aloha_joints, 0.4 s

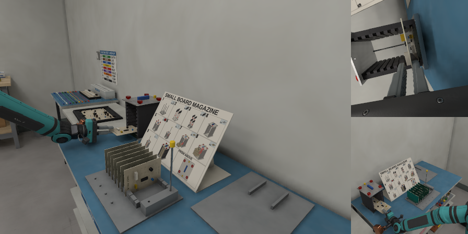R joints -13 3 128 46 -44 -125, 778 51 55, 95 -29 -12, -12 1 -99, 13. Base. Camera 268 -825 463, 72 61 -32, 66 -75 4
[-0.226, 0.048, 2.241, 0.808, -0.762, -2.174, 0.11, 0.000, 0.000, 0.000]

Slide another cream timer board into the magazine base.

[-0.208, 0.043, 2.140, 1.249, -0.507, -2.633, 0.11, 0.000, 0.000, 0.000]
